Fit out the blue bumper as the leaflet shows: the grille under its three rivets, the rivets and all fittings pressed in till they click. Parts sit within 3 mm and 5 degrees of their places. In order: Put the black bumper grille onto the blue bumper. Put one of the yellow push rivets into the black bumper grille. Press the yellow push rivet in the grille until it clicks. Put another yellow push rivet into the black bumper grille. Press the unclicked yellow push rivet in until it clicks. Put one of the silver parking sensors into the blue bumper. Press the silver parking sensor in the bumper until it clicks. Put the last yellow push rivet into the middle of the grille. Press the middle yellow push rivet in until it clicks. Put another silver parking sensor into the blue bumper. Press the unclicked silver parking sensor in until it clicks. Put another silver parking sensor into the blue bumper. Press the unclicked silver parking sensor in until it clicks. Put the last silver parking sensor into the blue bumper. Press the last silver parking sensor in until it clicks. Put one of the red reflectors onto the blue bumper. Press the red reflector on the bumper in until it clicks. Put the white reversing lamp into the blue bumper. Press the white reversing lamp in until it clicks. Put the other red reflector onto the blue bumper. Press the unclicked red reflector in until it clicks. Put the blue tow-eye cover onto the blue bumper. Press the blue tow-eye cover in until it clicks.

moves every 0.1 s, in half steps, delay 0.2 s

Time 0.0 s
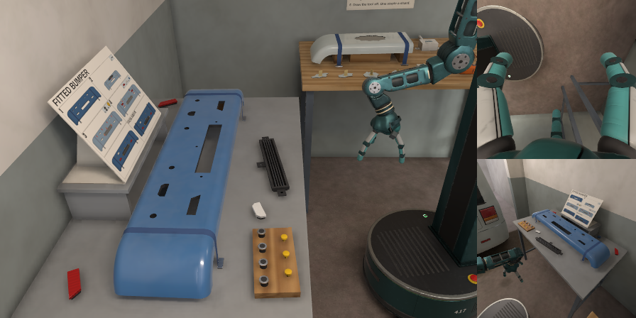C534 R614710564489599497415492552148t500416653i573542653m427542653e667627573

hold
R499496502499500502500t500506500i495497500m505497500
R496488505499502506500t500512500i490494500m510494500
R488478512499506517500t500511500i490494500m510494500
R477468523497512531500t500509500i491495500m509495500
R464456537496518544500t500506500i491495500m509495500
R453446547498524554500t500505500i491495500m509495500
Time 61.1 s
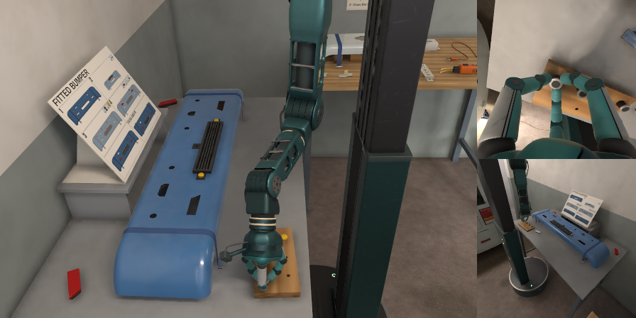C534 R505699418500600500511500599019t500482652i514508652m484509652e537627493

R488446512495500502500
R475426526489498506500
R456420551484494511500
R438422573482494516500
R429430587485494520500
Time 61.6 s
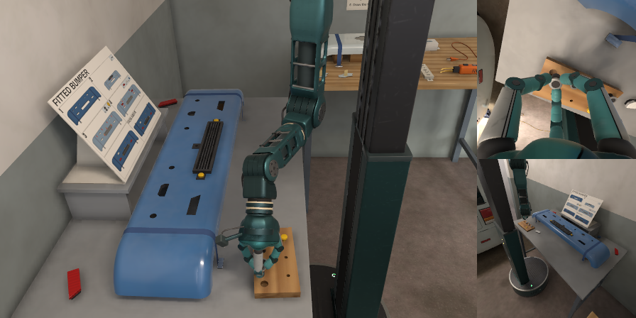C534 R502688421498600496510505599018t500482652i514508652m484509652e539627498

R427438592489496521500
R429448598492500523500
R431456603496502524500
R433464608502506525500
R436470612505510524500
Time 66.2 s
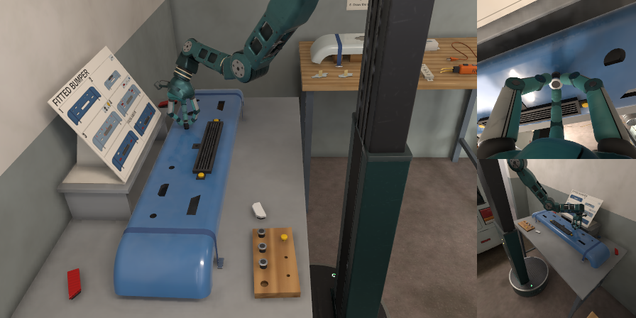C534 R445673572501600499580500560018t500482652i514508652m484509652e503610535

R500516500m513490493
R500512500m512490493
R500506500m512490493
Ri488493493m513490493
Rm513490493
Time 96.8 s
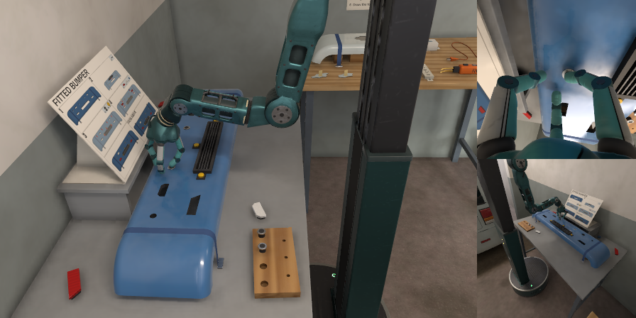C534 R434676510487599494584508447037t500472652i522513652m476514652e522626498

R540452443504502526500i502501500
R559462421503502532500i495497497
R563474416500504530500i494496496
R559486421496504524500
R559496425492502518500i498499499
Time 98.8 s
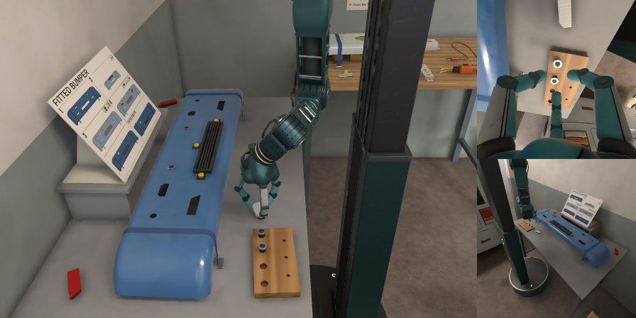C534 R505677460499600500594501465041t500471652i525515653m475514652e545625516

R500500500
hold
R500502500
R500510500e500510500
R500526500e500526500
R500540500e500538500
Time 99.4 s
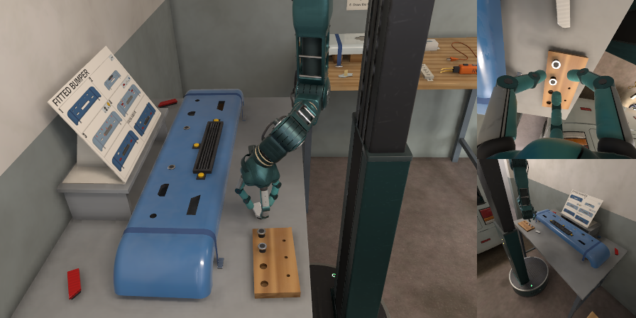C534 R506678460500600500594500465041t500471652i525515653m475514652e545625515

R500548500e500542500
R500550500e500542500
R500544500e500542500
R500530500e500542500
R500512500e500526500
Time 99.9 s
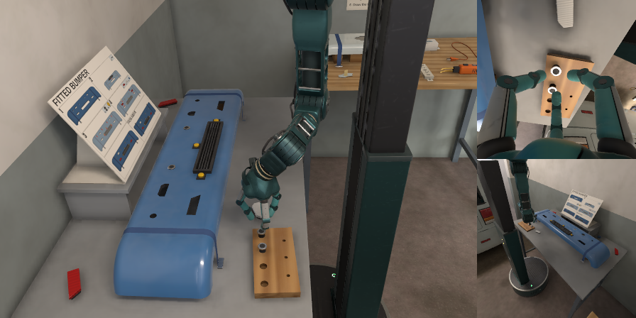C534 R506689460500600500594500465041t500471652i525515653m475514652e545634515

hold
hold
hold
hold
R498516499t500503500i497498500m502499500
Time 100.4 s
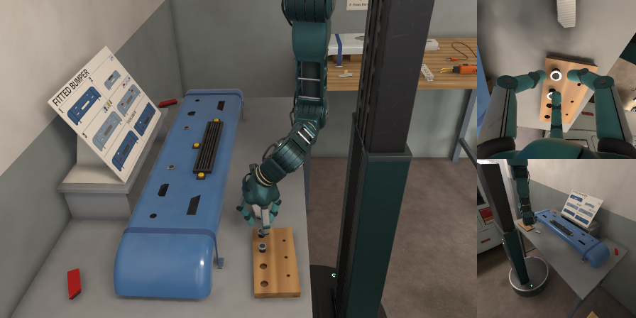C534 R506693460500600500594500465041t500471652i525515653m475514652e545640515

R497530501498500499500t500505500i495497500m504498500
R497530501
R500522500t500505500i495497500m504498500
R500512500t500505500i495497500m504498500
R500504500t500505500i495497500m504498500
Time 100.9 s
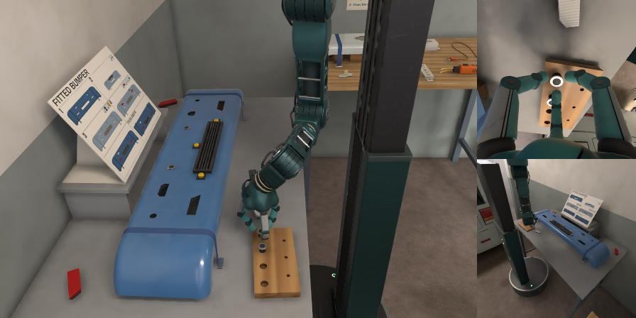C534 R505698460500600500594500465032t500476652i521512653m479512652e545640515

Rt500505500i495497500m504498500
Rt500505500i495497500m504498500
Rt500499500i499500499m504498500
Rt500503499i495497498m503499499
Rt500508497i490494495m507496496
Rt500510496i488493494m509495495
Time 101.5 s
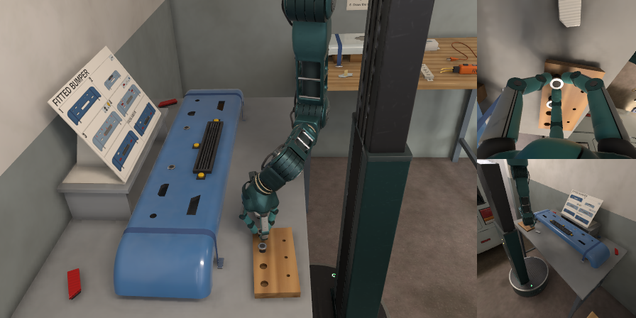C534 R505699460500600500594500465021t500481653i516509654m483510653e545640515

R500498500
R500488500
R500472500i490494495
R495446502499504502500
R485424509496510505500
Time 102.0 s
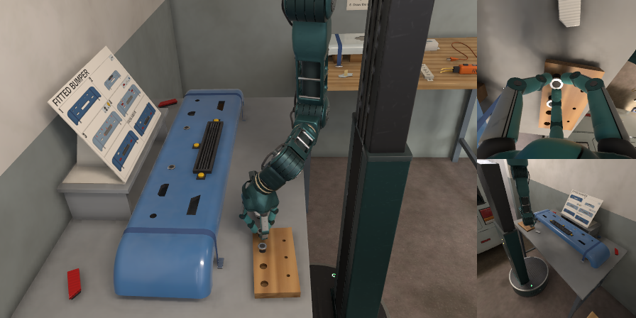C534 R505698460500600499594500465019t500482653i515509653m484509652e545640515

R464412522491526511500i489493494
R445410535486542518500t500510495i488492493m510494494
R430422546484552521500t500511495i487492493m512493494
R423438556484556521500t500511494i486491492m512493493
R420450563486558522500
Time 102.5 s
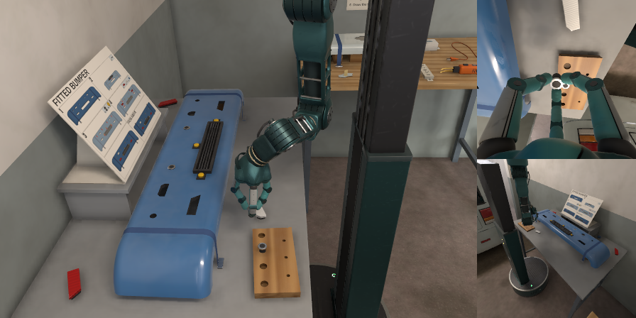C534 R498678464491599493586504448019t500483653i515509653m484509652e548640514

R419458570489558526500
R425466583492556527500t500511495i486492493
R430470596496552529500
R442474608502544525500
R456478616508536517500
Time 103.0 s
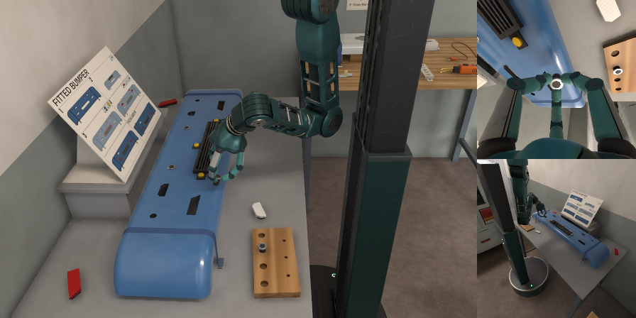C534 R476664481466593491546508412018t500483652i515509652m484509651e552641506

R469482622514526508500
R482486625517520501500
R495486627519514497500
R502486625521512496500
R511484625526510496500
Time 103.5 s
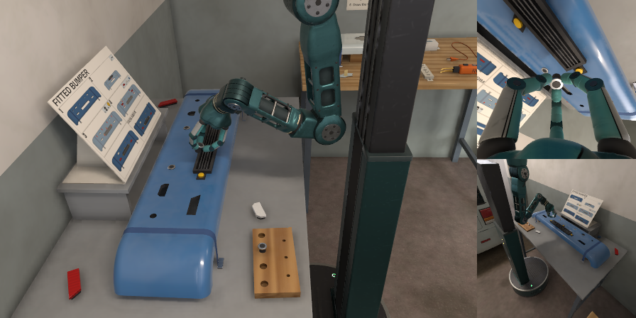C534 R464659513454589509517518403019t500483652i515509653m484509651e552641498

R515482625530510496500
R521478623534512497500
R523476621536516503500
R526474620534516506500
R529474618533516510500
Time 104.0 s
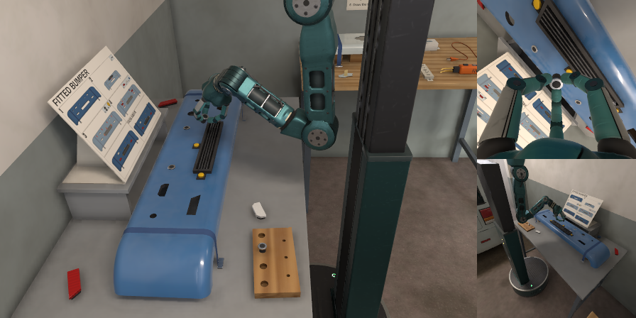C534 R467653547459585533508540409019t500483652i515509653m484509651e547642493

R531482614530516515500
R531494605528514521500
R521510577522510519500
R512524547518506514500
R507528523511504509500
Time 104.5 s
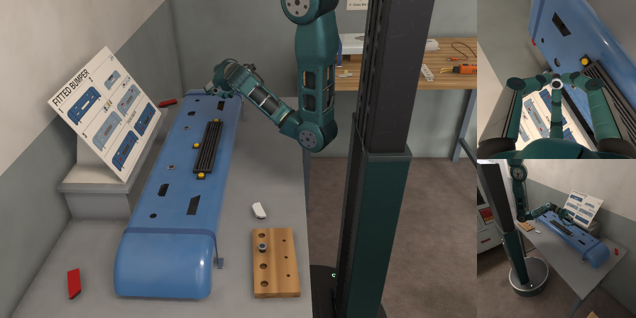C534 R474648579457567561490563423018t500483652i515509653m484509651e545642491

R504528511505502504500t500510496i489492494m509493496
R502522505501500503500t500508497i491493495m507494497
R501516503i491493495m507494497
R500508500i491493495m508494496
Ri491493495m508494495
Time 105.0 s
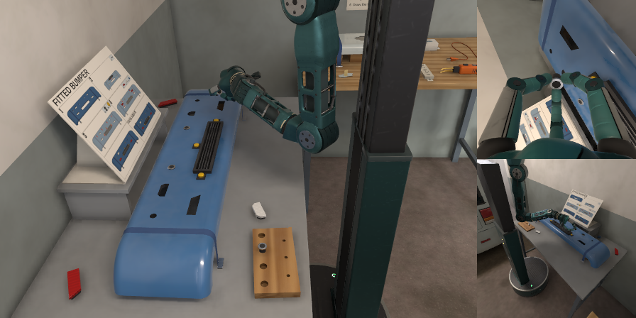C534 R476654587454558567482568429019t500483652i515509653m484509652e545642489

Ri491493495m508494495
Ri491493495m508494496
R500500500i491493495m508494496 B501500501
Ri491493495m508494496 B508500505
Ri491493495m508494496 B519500511
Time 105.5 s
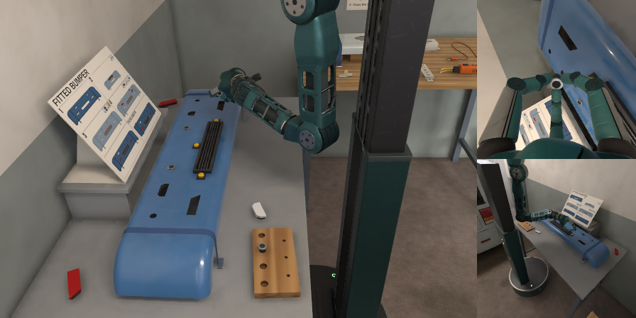C534 R476655587453558567482568429019t500482652i515509653m484509652e545642489

Ri491493495m508494496 B524500514
Ri491493495m508494496 B518500511
Ri491493495m508494496 B512500503
Ri491493495m508494496 B517500492
Ri491493495m508493496 B530500483
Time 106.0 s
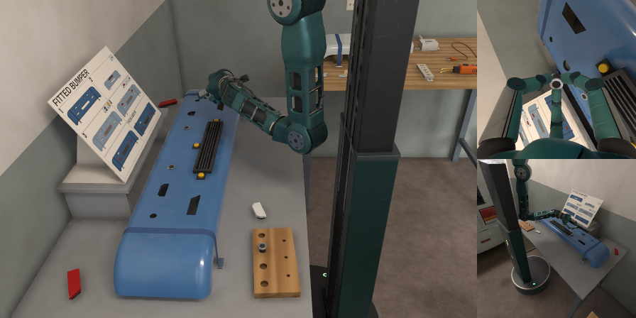C534 R464655584452558565485568428019t500482652i515509653m484509652e537642489

Ri491493495m508493496 B538499479
R484506502501500498500i491493495m508493496 B535499481
Ri491493495m508493496 B522500490
Ri491493495m507493496
Ri491493495m507493496
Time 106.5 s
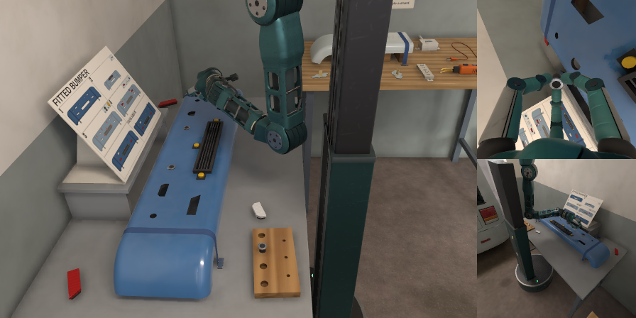C534 R454655590455558568480568429019t500482652i515509653m484509652e522642490

Ri491493495m507493496
Ri491493495m507493496
Ri491493495m507493496
Ri491493495m507493496
Ri491493495m507493496
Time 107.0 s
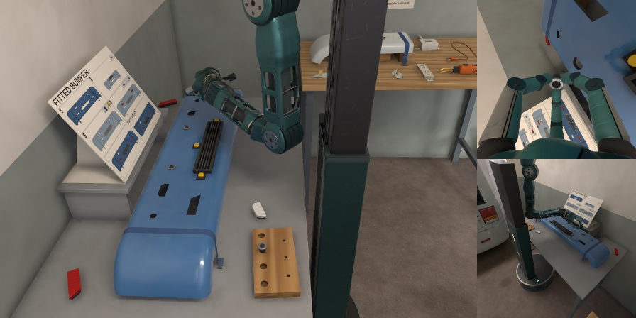C534 R455654590455557568480568430019t500482652i515509653m484509652e520642490

Ri491493495m507493496
Ri491493495m507493496
Ri491493495m507493496
R496498505i492493495m507493496
R492494514t500509496i492493495m507493496
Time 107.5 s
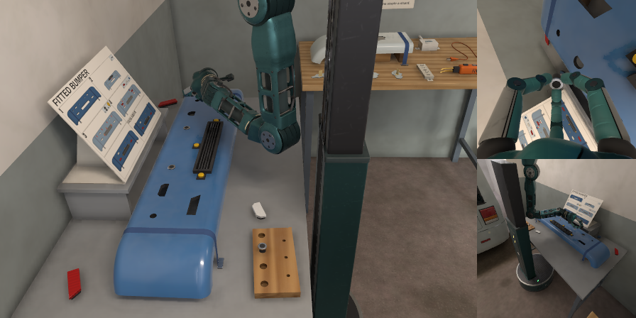C534 R454655590455557568480568430019t500482652i515509653m484509652e520642490

R493494536501504498500i492493495m507493496
R495498566502508501500i492493496m507493496
R497502577498508499500i492493496m507493496
R495504572493508495500i491493495m508492496
R496504555487506490500t500510495i489492494m509492495
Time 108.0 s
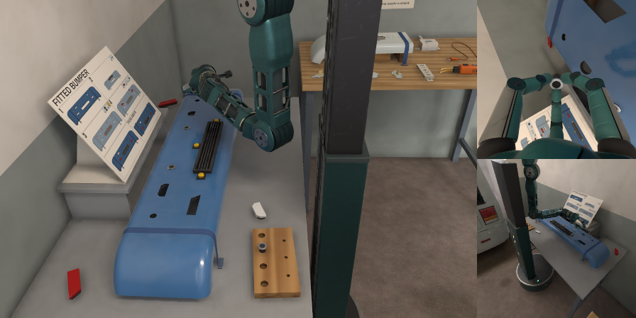C534 R452654598457557570478569431019t500483652i515509652m484509652e515642496

R497504536480502487500t500511495i488491493m510491494
R499502528474500484500t500512495i487490493m511490494
R498502530469498480500i487490493m511490494
R498506539463498475500i487491493m511490494
R494510548454496471500i488491493m511490493
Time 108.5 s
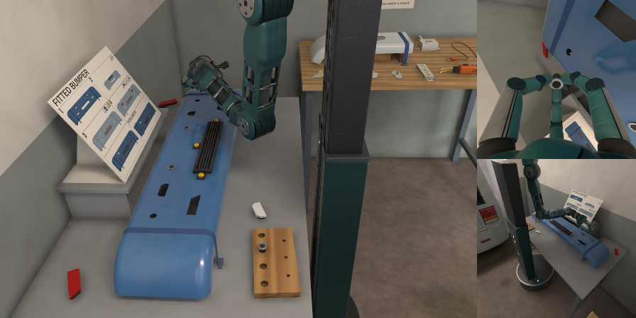C534 R451656612466571562482560422019t500483652i515509652m484509652e504641510

R494512550448494469500i488491493m511490493
R495514546447494470500i488491493m511490493
R497514536454494476500i488491493m511490494
R498510525462496481500i488491493m511490494
R499510517473498486500i488491493m511490494
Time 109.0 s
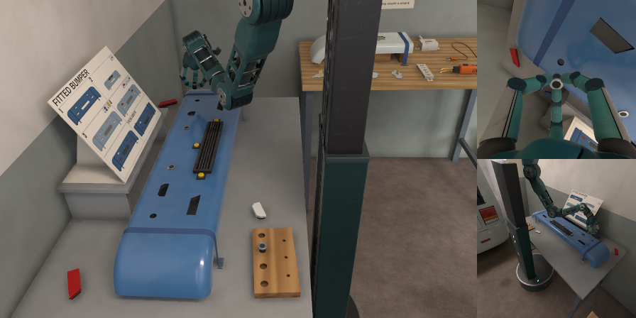C534 R450660623487596524497524403018t500483652i515508652m484509652e489629538

R500512511482498492500i488491493m511490493
R499514506489498495500t500510495i490492495m509491495
R499516502t500509496i491493496m508492496
R500512500i492494496m507493496
R500506500i492493495m507493496
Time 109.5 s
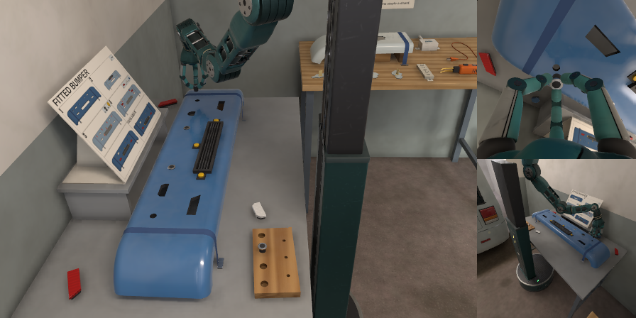C534 R450663627499600500502500400019t500483652i515508652m484509652e483616552

Ri491493495m507493496
Ri491493495m507493496
Ri492493496m508492496
Ri492493496m508492496
Ri492493496m508492496
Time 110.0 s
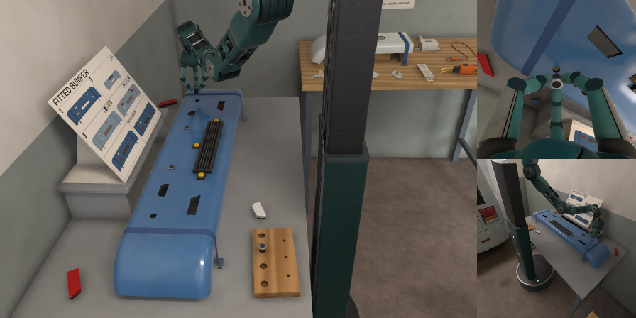C534 R450665627499600500502500400019t500483652i515509653m484509652e483616552

Ri491493495m508492496
Ri491493495m507493496
Ri491493495m507493495
Ri491493495m508492495
R500506500498500499500i491493496m508492496
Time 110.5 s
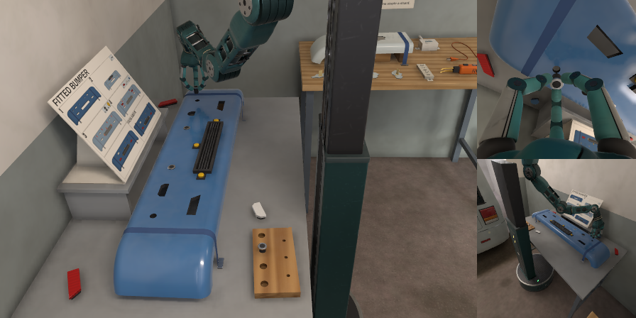C534 R450665627499600500502500400019t500483652i515509653m484509652e483616552

R500516500i491493495m507493496
R500524500498500499500i491493495m507493496
R500528500i491493495m508492496
R500524500i491494496m508492496
R500518500i492494496m508492496
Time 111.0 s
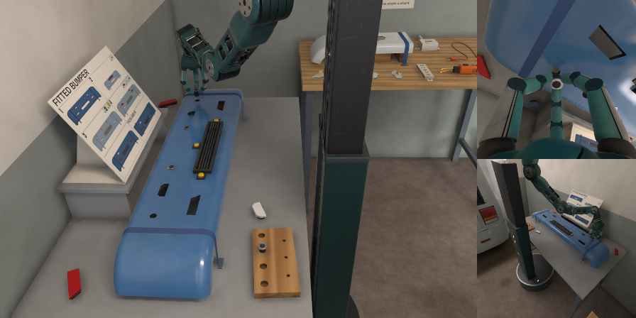C534 R450669627500600499502499400019t500483652i515509653m484510652e482616552

R500512500i491494496m508492496
R500510500i491494495m508492495
R500510500i491494495m508492495
R498514499i491493495m508492495
R498514499i491494495m507493496
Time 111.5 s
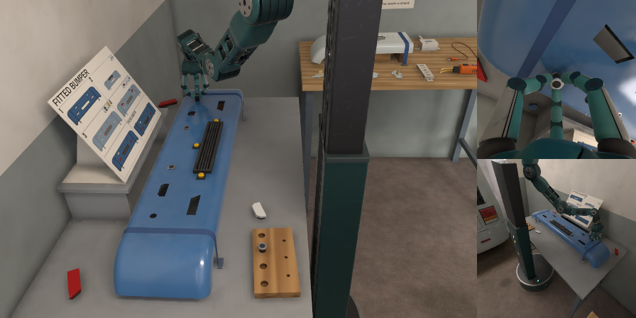C534 R450673627500600499502499400019t500483652i515509653m484509652e483616552

R501512498i491494495m507493496
R501510498i491494495m507493496
Ri491494496m508492496
R500500500i492494496m508492496
Ri492494496m508492496
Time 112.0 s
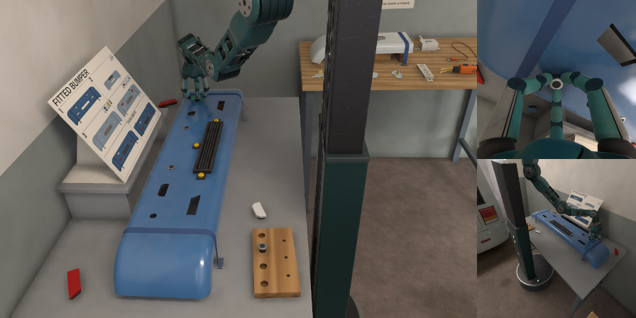C534 R450677627500600499502499400019t500483652i515509653m484509652e483616552

Ri491494495m508492495
Rt500504498i496497498m504496498
Rt500501500i499500500m501500500
Rt500499500i501500500m499501500
Rt500499500i501501500m498501500
Rt500498499i502501499
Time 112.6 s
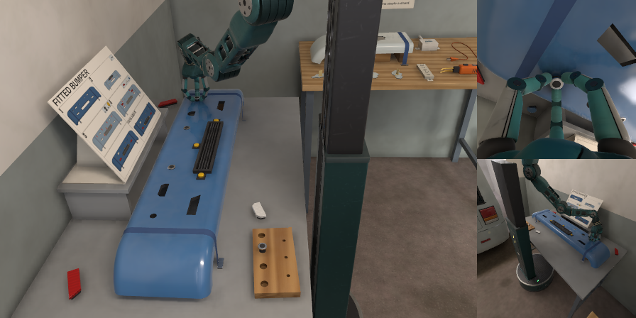C534 R450677627500600499502499400021t500482653i516509653m483510653e482616552

Rt500497500i502501500m498501500
Rt500494500i506503500m495503500
Ri505503500m496502500
hold
hold
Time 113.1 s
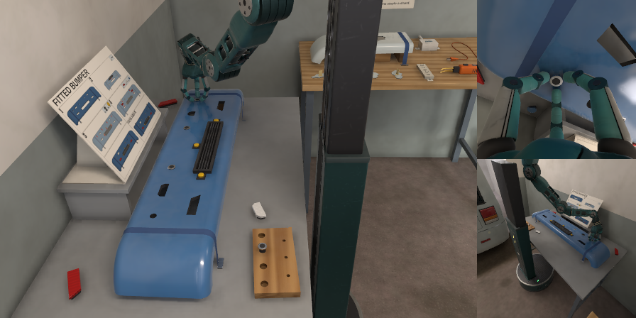C534 R450677627500600499502499400031t500476653i520512653m479512652e483616552

R500498500
R500496500
R498490499
R497484501502500501500
R492484503504500506500
R486490507506500511500
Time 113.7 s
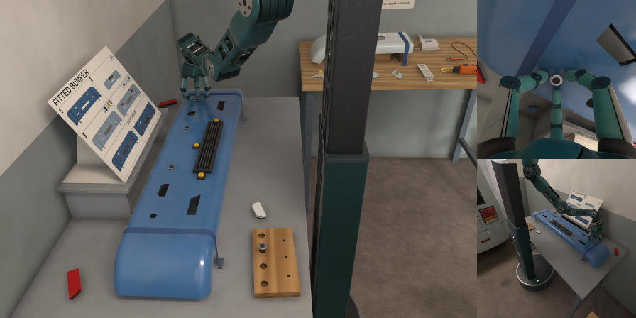C534 R450676627500600499502499400035t500475653i523513653m478513653e482616552

R483498510509500515500
R483502510511500516500
R486506507509500510500
R492510503504500506500
R497514501
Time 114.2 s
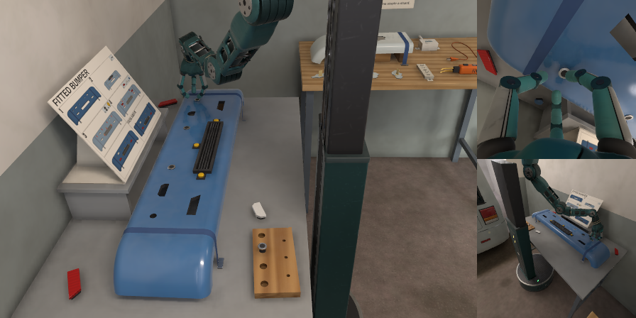C534 R446674629490599505502505400035t500475653i523513653m478513653e484618551

R500518500
R501522498
R500526500
R497528501
Ri504502503
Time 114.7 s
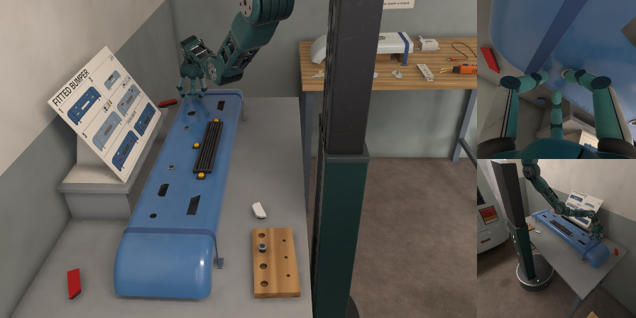C534 R445676629487599507502508400033t500475653i520512651m478513653e484618550

Ri505503504
Ri506503505
hold
R495516502t500497500i510506506m497501500
R495504502i511506506
R493484495t500497500i511507506
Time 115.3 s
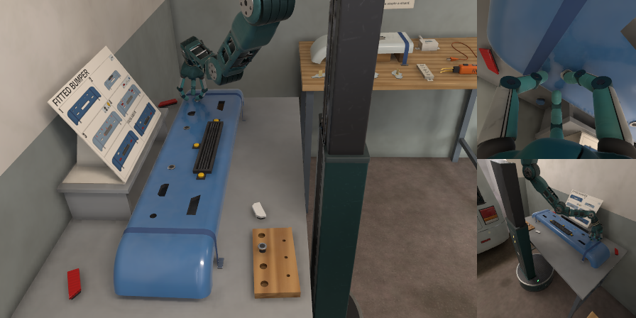C534 R445676629488599507502507400033t500475653i520511649m478513653e484618551

R495462481498500499500i511506504
R489450451501498498500i505503501
R481458413500496496500i497498498
R475476387499496493500i494497497
R473488377499494493500
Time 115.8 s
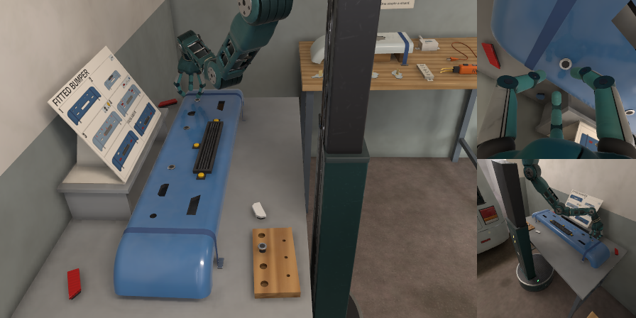C534 R443669625488599507502507400046t500471653i531518656m475514653e484621547

R475498373498490495500
R479502373496488494500
R484502371496486494500
R487502370498484495500
R491504370497484497500
